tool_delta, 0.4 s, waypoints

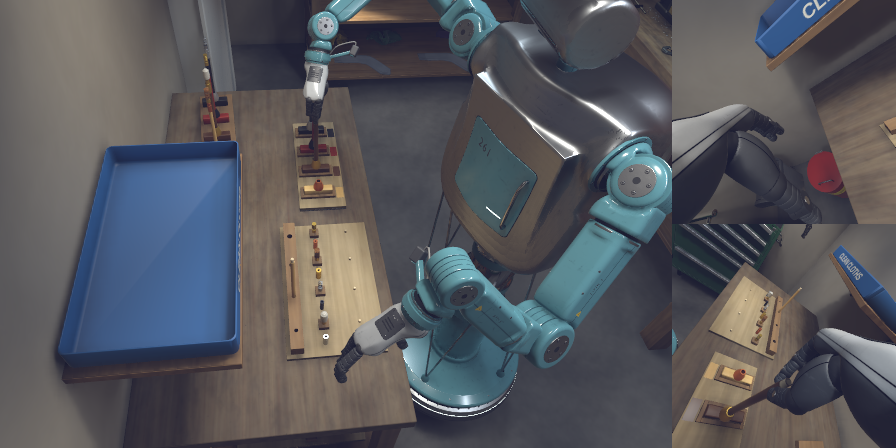R -17 881 1083, 0 100 0, -24 0 -97, 1, tips 16 35 124, 16 57 125, 7 45 62. L 92 811 381, 0 100 0, 91 0 43, 96, tips 15 12 123, 21 -106 124, 4 -106 125. Base. Camera 1104, 3 77 63, 100 -4 0

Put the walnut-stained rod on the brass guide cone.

R498498509499498500499t501508498i501492497m500500500 L500500500 B500500500
